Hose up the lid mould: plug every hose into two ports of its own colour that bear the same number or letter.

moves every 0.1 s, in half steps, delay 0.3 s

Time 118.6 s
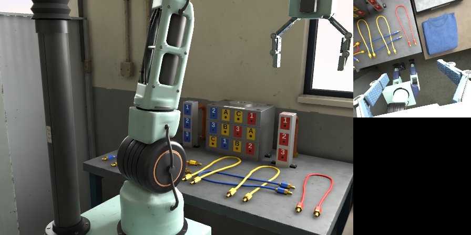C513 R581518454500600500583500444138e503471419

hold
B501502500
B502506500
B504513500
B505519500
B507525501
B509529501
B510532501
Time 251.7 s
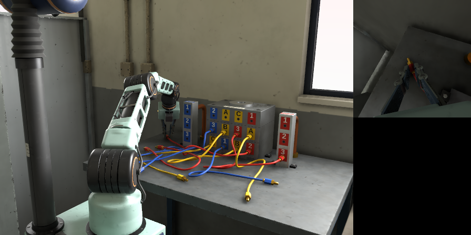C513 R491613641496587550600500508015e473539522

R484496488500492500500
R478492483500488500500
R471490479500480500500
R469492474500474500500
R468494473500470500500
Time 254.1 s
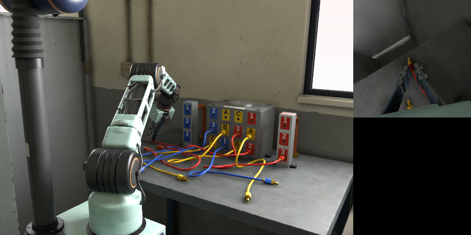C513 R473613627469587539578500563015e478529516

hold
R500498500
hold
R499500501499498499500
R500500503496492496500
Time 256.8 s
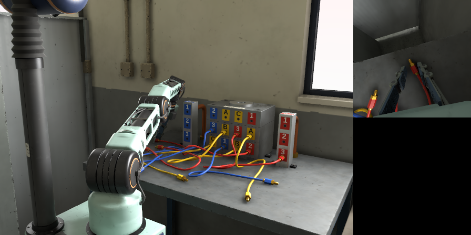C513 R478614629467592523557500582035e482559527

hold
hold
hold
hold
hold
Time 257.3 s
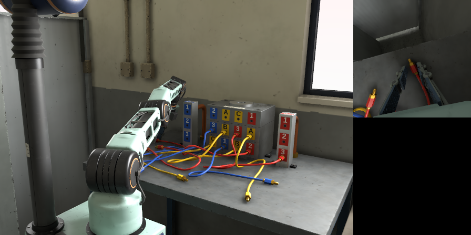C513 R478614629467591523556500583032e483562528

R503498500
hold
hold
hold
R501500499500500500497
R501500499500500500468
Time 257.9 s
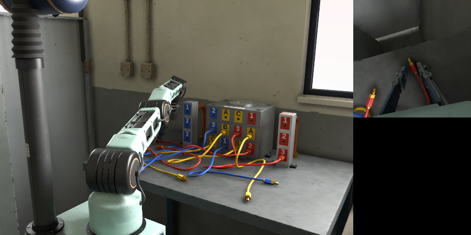C513 R479614629467591523557500582032e483561528

hold
hold
hold
hold
hold
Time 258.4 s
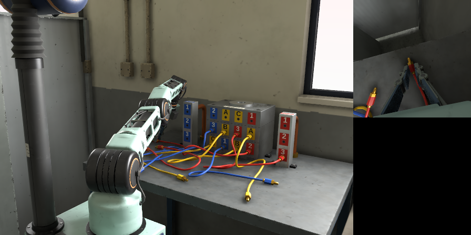C513 R479613629467591523556500583016e483560527

hold
hold
Re502512504
hold
Re503522506
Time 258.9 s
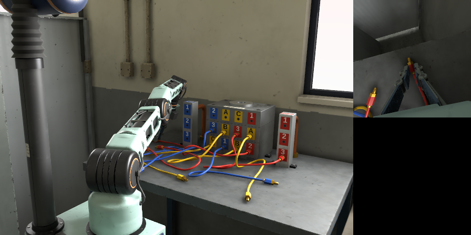C513 R479613629466591523556500583015e483560527

hold
hold
R501500501500504500500e503470497
R500492497500508500500e510412477
R492476485500516500500e512366457
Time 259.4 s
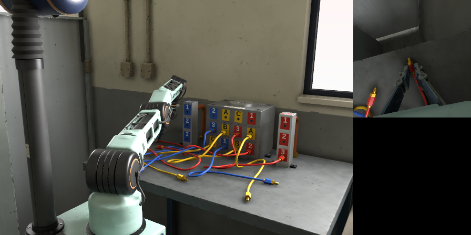C513 R479613629466591523556500583015e483563528

R488458472501526499500
R490452466500534497500
R493454464499536499500
R493460464497534500500
R493464464499534501500e484432450
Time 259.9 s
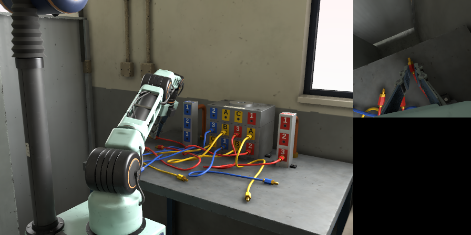C513 R477607625471591529569499573015e485539520

R494470462499534501500
R498474460497534500500
R501478457497534500500
R502480456499534499500
R505482456499534499500
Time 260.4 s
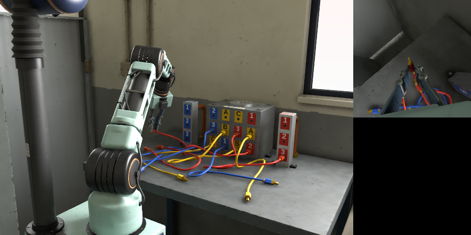C513 R476597615481591536589500546015e480517505

R507482454499534499500
R512484451499534499500
R513486450500534500500
R515488448499534501500
R515488446497534500500
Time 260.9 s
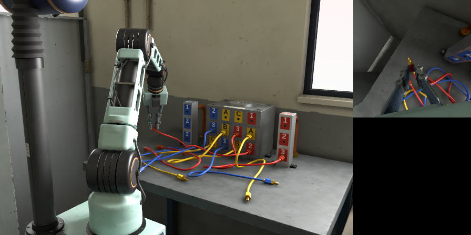C513 R477591603495591540599499516015e472504492

R518488445497534500500
R520490443499534499500
R522490441499534499500
R523490442500534500500
R526492439499536501500
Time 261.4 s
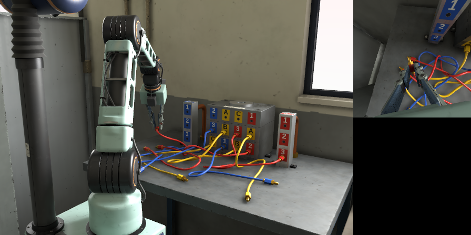C513 R482588589507591540599499484015e466496479

R528494437497536500500
R528494437497534500500
R531494434499534499500
R537492431500536500500
R541492429499536501500
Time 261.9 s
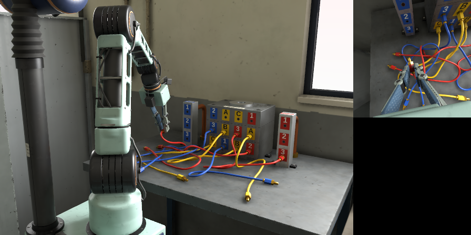C513 R489585572520591536588499453015e463491466

R548494427497534500500
R553496424497532500500
R559496427497530500500
R565496429497526500500
R569496433497522500500
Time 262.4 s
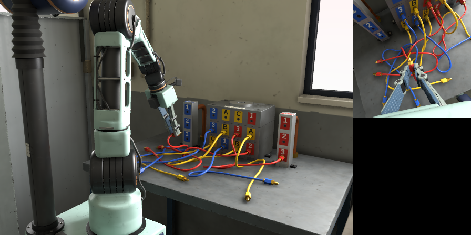C513 R500584553530591528569500428015e465489453

R574494437497518500500
R577496443499512499500
R577496449499508499500
R582496453
R585496458
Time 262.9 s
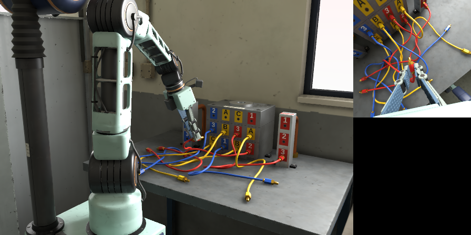C513 R519582535535591521552500415015e467488443

R588498464499496499500
R591498466499494499500
R592498471499490499500
R594500478499486499500
R596502485499484499500
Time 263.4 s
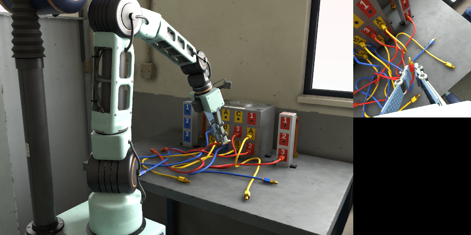C513 R542582524535591520551500414015e468488442

R597506492500480497500
R596506502500478497500
R597506513500476497500e550524579
R593508531498474496500
R588506546498472496500
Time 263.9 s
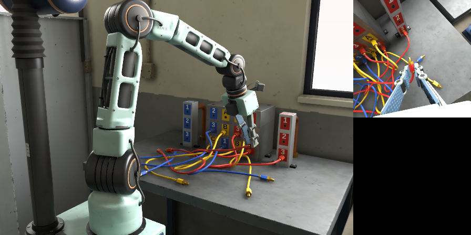C513 R566583520532591525562500421015e473490455

R577506558498478496500
R569508566501486496500
R553508560501492496500
R539506544
R527502527
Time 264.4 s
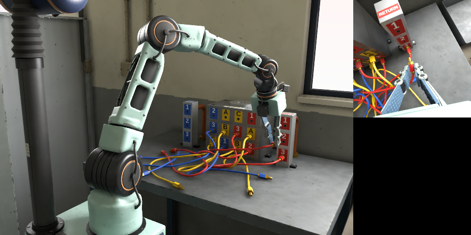C513 R588586532526592530576500435015e490499475

R521500519
R515498511
R510498504
hold
hold
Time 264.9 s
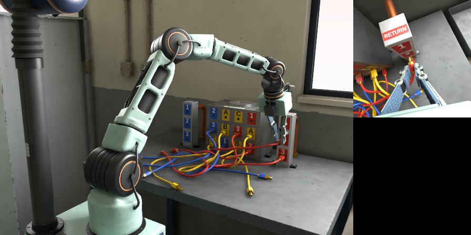C513 R595588541526591531577500437015e498506482

hold
hold
R510504498496490499500
R513510498493482502500
R514508499496486502500
R511502502
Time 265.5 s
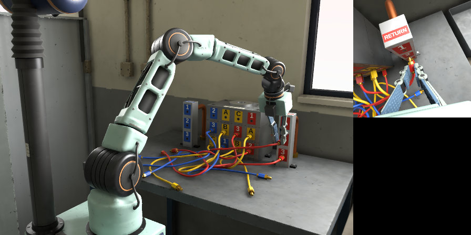C513 R595588541525591532578500437015e498506483

R512498508
R515498514
R516500515
R518498513
R515498511
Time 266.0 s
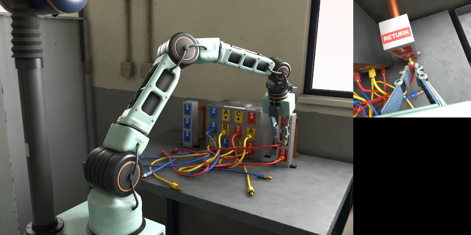C513 R597589543521593531582500443015e503509484

hold
R510498507501498496500
hold
hold
hold
R516498515
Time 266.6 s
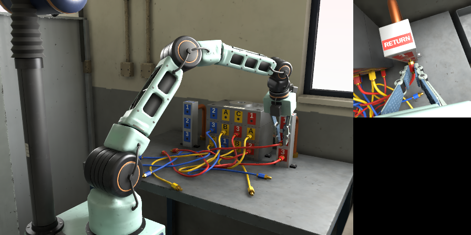C513 R598589544521593530582500443014e505511486

R522498523
R525500529
R528500534
R533500538
R531500534
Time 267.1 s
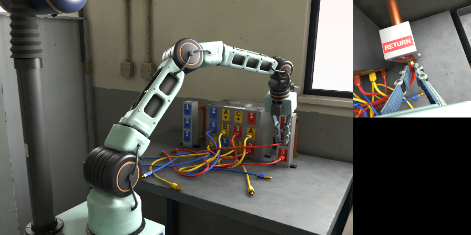C513 R598589545519594529582501443015e506513487

R531498534
R528498531
R521498519
R512498508
R507498501
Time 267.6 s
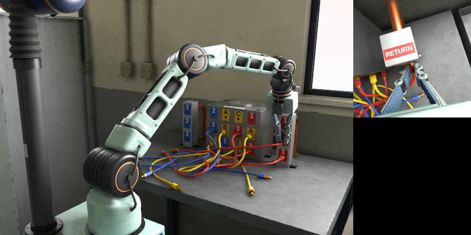C513 R600589547517595528583501444015e510517489

R504498496
R504498496
hold
hold
R501500499500500500500
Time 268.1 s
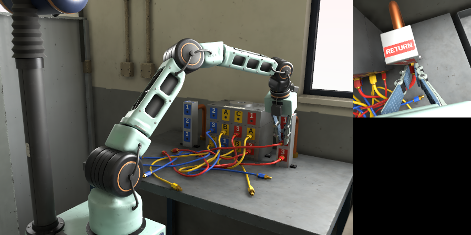C513 R599589547521593531582501443014e506513487

hold
hold
hold
R501498496499498499515
R503498494500498497500
R504498496
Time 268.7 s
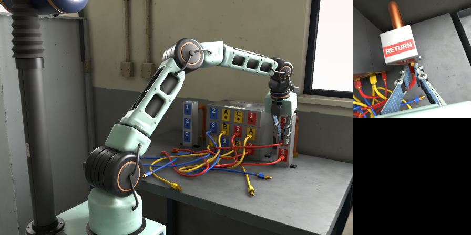C513 R599590547521593531582501443014e506513486

R501500501
R497496503500502497500
R490484496501508499500
R481472491501516499500
R473468486501524499500
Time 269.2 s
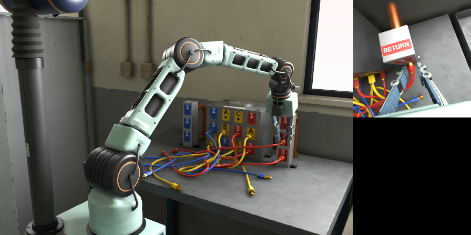C513 R600589545522592531582500443030e506512486

R464470483501530499504
R457476479501534499500
R450484478501536499500
R442490477501536499500
R438494473499536499500
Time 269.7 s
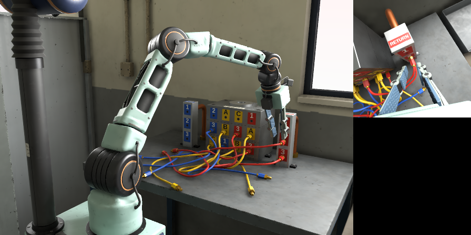C513 R593582542530591527569500427033e496505484

R432500470499538499500
R429506470500538500500
R427508471500538500500e437482477
R425510469499538499500e440486477
R422512469499538499500e445488474
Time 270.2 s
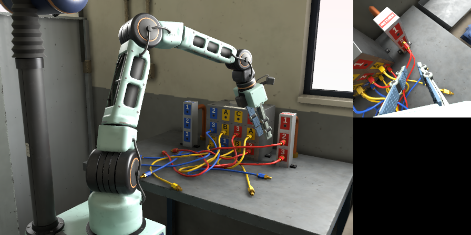C513 R576580535540590517540499408034e477497478

R422514466499538499500e451490474
R419516467499538499500e454492474
R418518468499538499500e458496478
R418520468499538499500e458498483
R421520468499538499500e457502490
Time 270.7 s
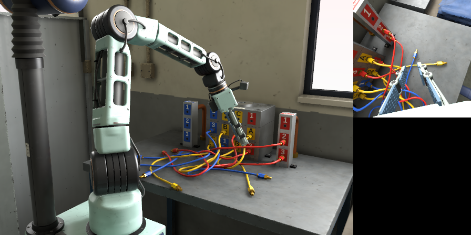C513 R555583526545589503506500400034e462493470

R419520467499540499500e453506498
R421520468499540499500e448510504
R424520471499538499500e448512509
R424522471499538499500e447516514
R428524472497538500500
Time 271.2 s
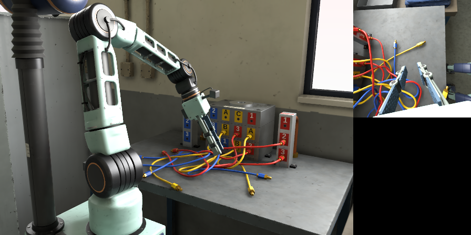C513 R533588517545588486470501405034e450492465

R432524473497538500500
R437524474500536500500
R442522477500534500500
R450522478497534500500
R458522483497530500500
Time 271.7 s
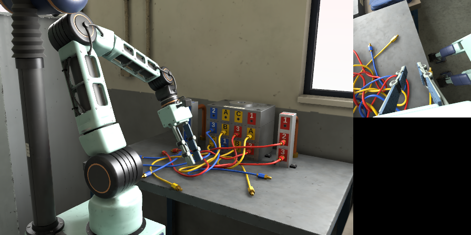C513 R514594509539587471439501421034e436497468

R467522486497524500500
R477518490497516500500
hold
hold
R500500500
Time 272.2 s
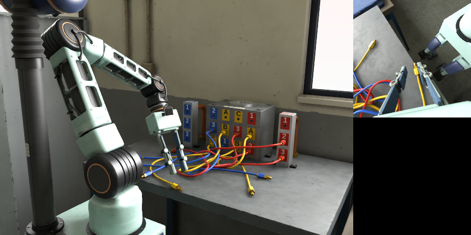C513 R502600504531586460420501440034e428502473

hold
hold
R497522503
R495540506
R493544507500498500500
R493536505
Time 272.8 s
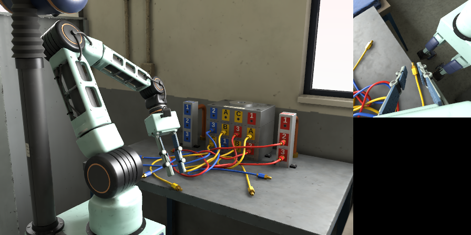C513 R501601504530586459419500441034e427503474

R494528503
R499520501501498499500
R500510500
hold
R500500500501500501500
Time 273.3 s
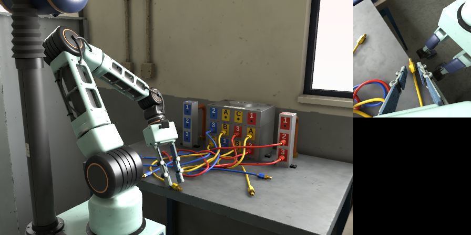C513 R500611505530586459419500441034e425506480

R501500501
R501500501500500500466
hold
hold
hold
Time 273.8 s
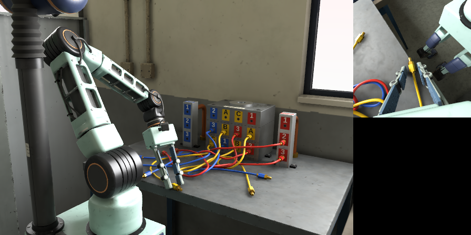C513 R500612505531587460420501440034e425507480

hold
hold
hold
hold
hold
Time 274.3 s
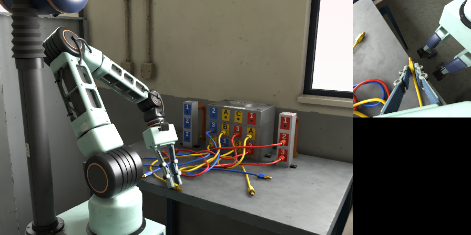C513 R500612505531586460420501440017e425507480

hold
Re517488494
Re540472486
Re554466482
Re559468481
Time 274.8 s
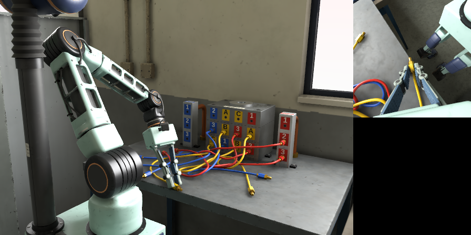C513 R500612505531586460420501440017e425507480

R500498500e559470481
Re556474483
Re552480485
R503498503500498500500e545484487
R509492505500494500500e531488487
